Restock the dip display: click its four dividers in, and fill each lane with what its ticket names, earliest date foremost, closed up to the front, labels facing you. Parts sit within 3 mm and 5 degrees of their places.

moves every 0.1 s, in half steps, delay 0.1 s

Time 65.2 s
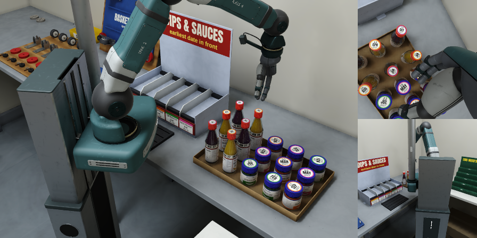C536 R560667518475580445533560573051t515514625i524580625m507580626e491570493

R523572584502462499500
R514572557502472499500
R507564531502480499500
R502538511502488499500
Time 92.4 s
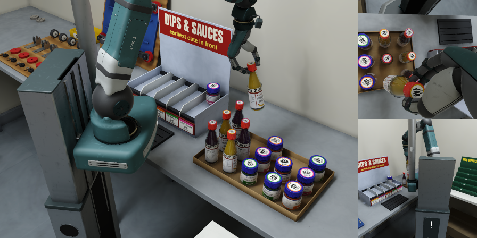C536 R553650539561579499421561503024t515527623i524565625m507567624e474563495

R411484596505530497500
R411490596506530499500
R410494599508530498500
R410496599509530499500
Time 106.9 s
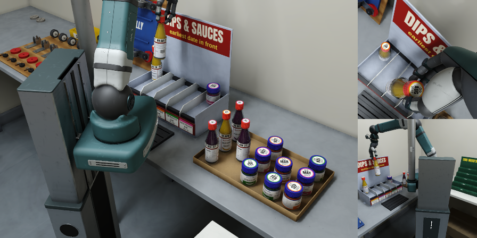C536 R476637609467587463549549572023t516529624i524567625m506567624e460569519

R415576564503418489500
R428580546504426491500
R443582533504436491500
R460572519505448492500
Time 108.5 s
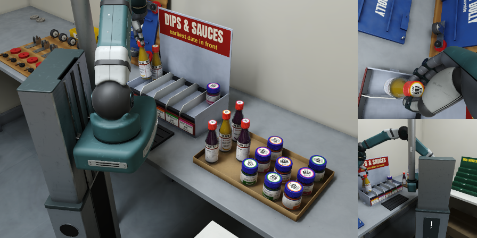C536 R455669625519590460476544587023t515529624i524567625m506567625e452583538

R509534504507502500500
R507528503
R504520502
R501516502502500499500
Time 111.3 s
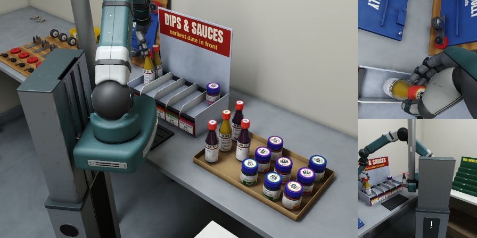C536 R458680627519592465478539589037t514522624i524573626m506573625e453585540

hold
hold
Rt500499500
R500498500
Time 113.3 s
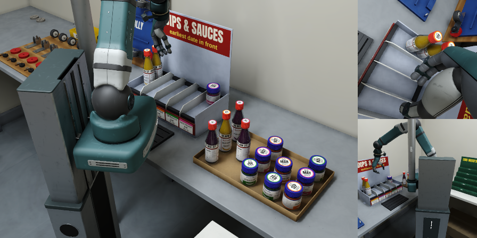C536 R484666596539586466456550575043t515518624i524576626m506576625e459569518

R582508401489478497500
R584510400489480497500
R583512398490482499500
R583514398490484499500
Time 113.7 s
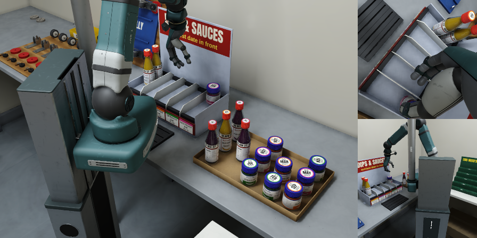C536 R501668575546582466447556563043t515518624i524576626m506576625e463564508

R582514401491486501500
R582518401491486501500
R582522401492486502500
R579526403492488502500
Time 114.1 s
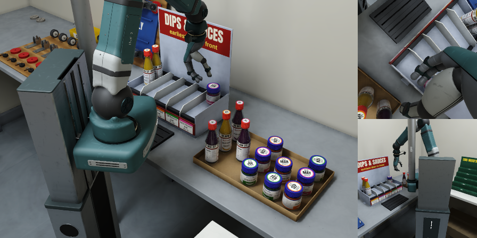C536 R518671554550580466441560554043t515518624i524576626m506576625e466563501

R576532409493490504500
R565540423493488504500
R547548443496488505500
R527542467497490502500
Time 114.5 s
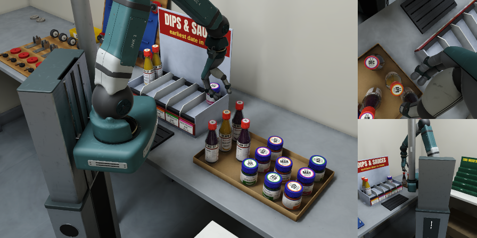C536 R533679536550580467434560545043t515518624i524576626m506576625e473564499

R511520487
hold
R500500500500500500500
hold
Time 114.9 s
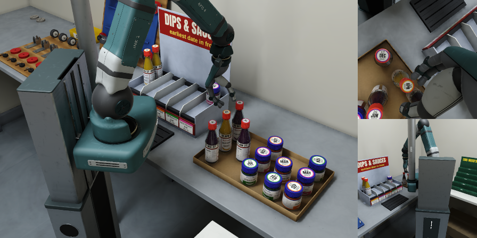C536 R535683533551580468432560543043t515518624i524576626m506576625e477565499

R500514500t500496500i500503500m500504500
R500538500500498500500
R500554500
R502554499500498500500
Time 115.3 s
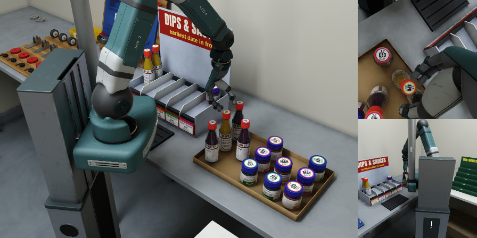C536 R535688533551580468432560542049t515515624i524578626m506579625e479567501

R500546500
R500536500
R500522500
R500510500
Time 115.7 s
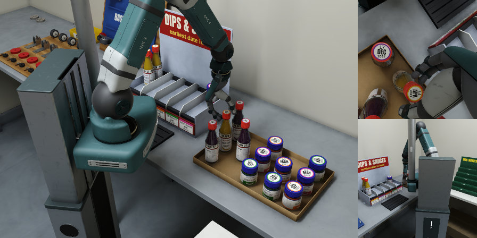C536 R535697533551580468432560542050t515514624i524579626m506580625e485571505

hold
hold
hold
Rt501506500i500495500m500495500
hold
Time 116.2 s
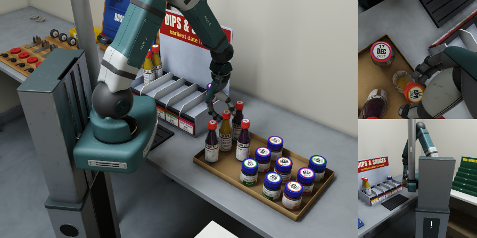C536 R535698533551580468432560542050t515514624i524579626m506580625e485571506

Ri500495500m500495500
Rt500504500i500494500m500495500
Ri500494500m500495500
Rt500503500i500494500m500495500
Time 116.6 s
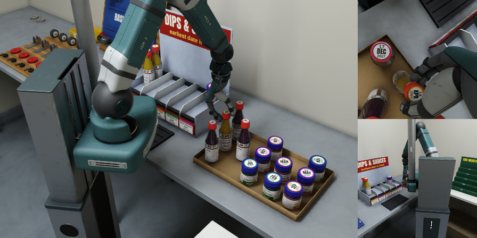C536 R535698533551580468432560542036t515521624i524571626m506573625e485571506

Rt500498500i500494500m500501500
Rt500499500i500499500m500499500
Rt500507499i499497499m500497499
Rt501514498i499495498m500494498
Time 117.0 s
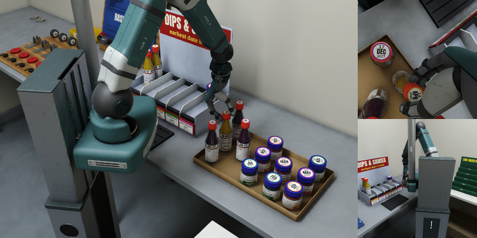C536 R535698533551580468432560542036t515519624i524568626m506571625e485571506

R500500500500498500500t501511498
R497500502t501511498i499494499
R491500505502498499500t501511498i499494499m500495499
R486500508502496499500t501512498
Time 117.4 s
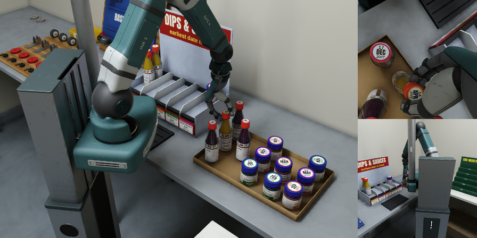C536 R535698534551580469431560541032t515522624i524567626m506570624e485571506

R484498508500494500500t501514497i499493498m500495499
R484498508500494500500t501515497i499492498m500495499
R485494507500496500500m500494498
R490488506500498500500t500514497i499490498m500492498
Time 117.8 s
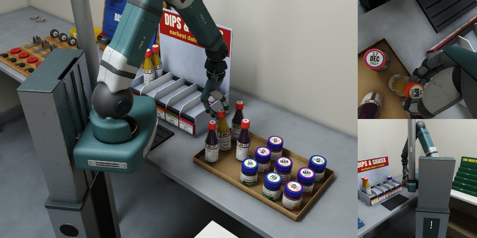C536 R531697536553580471430560538026t516526624i524566625m506569625e483570506

R495480503500498500500i499489497m500491498
R498472501
R498454501
R498432501
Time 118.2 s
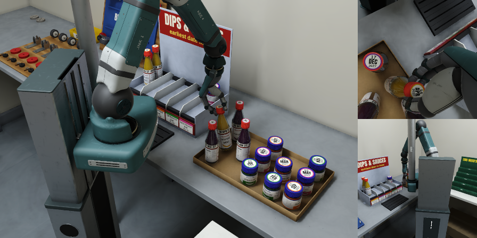C536 R530693536553580472429560537024t515528624i524565625m506567625e480568505

R488416512502506499500
R466412532503516498500
R443424553505522497500
R428442570505524497500
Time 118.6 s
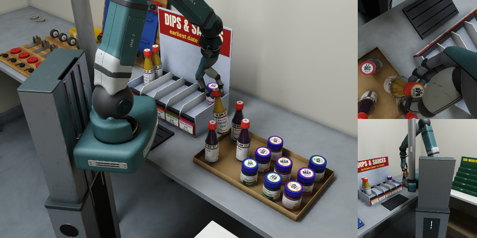C536 R526675541552580469433561544024t515528624i525565625m506567625e471563498

R420458577506522499500
R416468581506520499500
R413476583506520499500
R413480583507520500500t502512497i498490497
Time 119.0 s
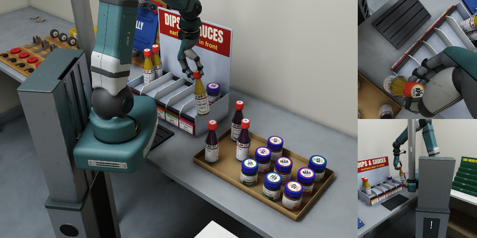C536 R508667557548580465442559556024t515528624i525565625m506567625e463561498

R411486585507522500500
R409488586508524502500
R409490586509524504500
R409492586509526504500
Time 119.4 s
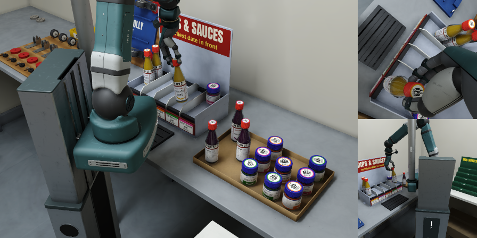C536 R490664575541583462452555568024t515527624i524565625m506567625e459562503

R409496586509528504500
R410498587510528505500
R411500585509530506500
R413502581509530506500
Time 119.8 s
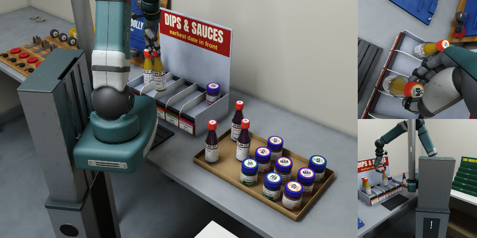C536 R471663593530587460465549580024t515527624i524565625m506567625e456565512

R420506577509530506500
R428508570507528508500
R439510558507524508500
R452512543506518506500
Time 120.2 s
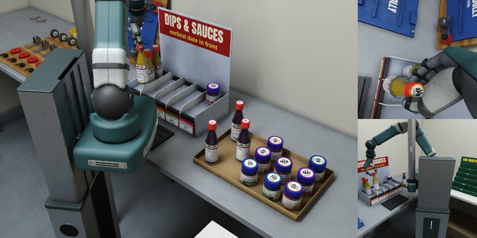C536 R454664608516590459480544588024t515527624i524565625m506567625e452570522

R468510529505514504500
R482506516502508503500
R491502508501504502500
hold
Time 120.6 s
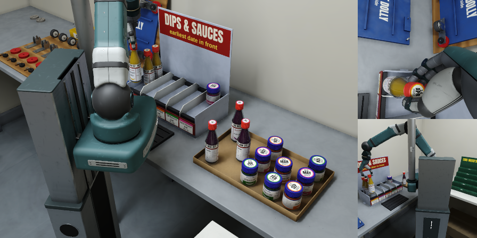C536 R448666614510591460486541590023t515527624i524565625m506567625e450573527

hold
hold
hold
R505514504
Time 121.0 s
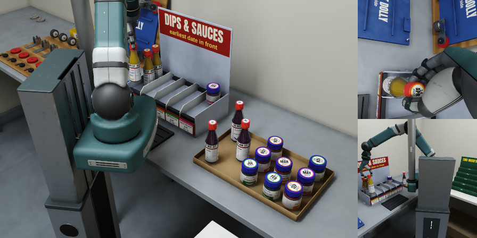C536 R448666614510591460487541590023t515527624i524565625m506567625e450574527

R511530510500502500500
R517538516500504500500
R520536518
R517534516500502500500
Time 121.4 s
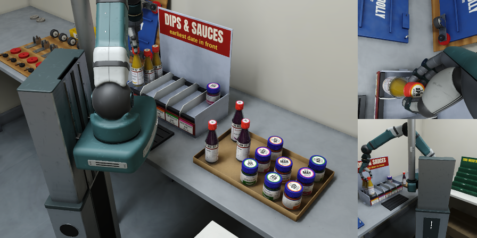C536 R450673617510591460488541590023t515527624i524565625m506567625e450576531

R512528512
R506522506
R502516499
R501508497
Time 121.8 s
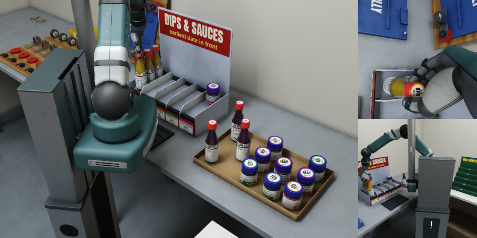C536 R452679619509591459489542590023t515527624i524565625m506567625e451580535

R499504498
R500502500
hold
hold
R499500498t502509498i498493498m500495498
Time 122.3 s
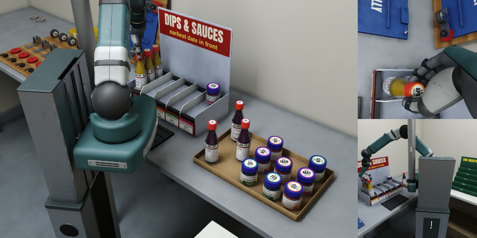C536 R453681619510591459489541590023t515527624i524565625m506566625e452580535

Rt501503499i499497499m500498499
Rt500499500i500501500m500501500
Rt499497500i501503500m500504500
Rt500496500i500505500m500505500
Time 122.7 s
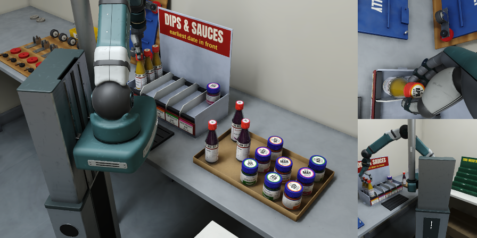C536 R452681619509591459489541590026t516526624i524566625m506567625e451580535

Rt500491500i500511500m500508500
Rt500493500i500508500
Rt500496500
hold
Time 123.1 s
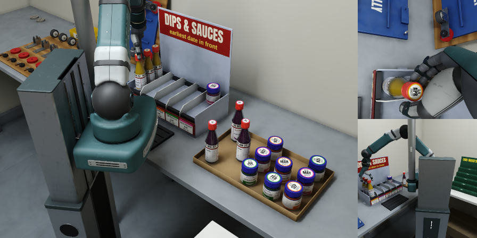C536 R452681619509591459489541590043t515518624i524576625m506576625e451580535

R500498500
R499494503
R499488503i499500500
R501482502
R500472500
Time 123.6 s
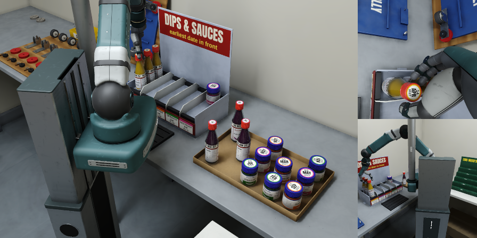C536 R452679619509591459489541590044t515517624i524576625m506576625e451580535

R499462503
R499448503
R503444498500506500500
R523456472499530505500
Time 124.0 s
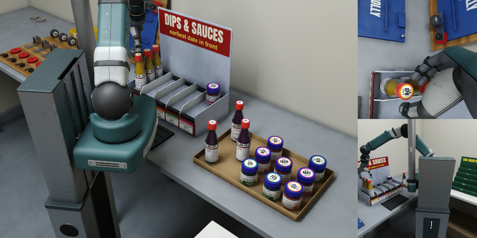C536 R452671620509591460489541590044t516517624i523576625m506576625e451578533

R546476441497556511500
R563492419497576514500
R570498411497586514500
R570502408495590515500
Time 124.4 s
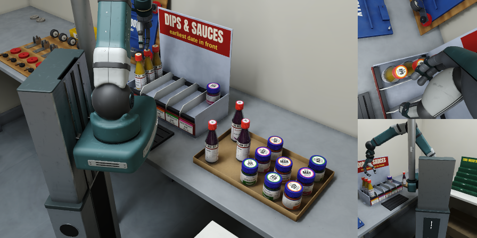C536 R460665609488590459519543588044t516517624i523576625m506576625e455571523

R569504406497590514500
R568506405497590514500
R568506405496592512500
R568506405496592512500
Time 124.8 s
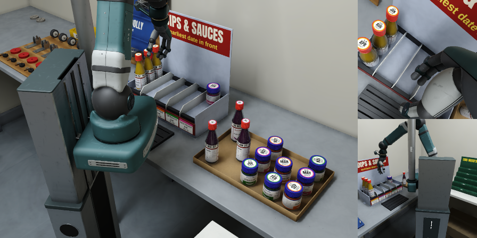C536 R473666590456587477566549558044t516517624i523576625m506576625e458564508

R566506404497590511500
R563508403499590510500
R561508404499592510500
R561508407499592510500
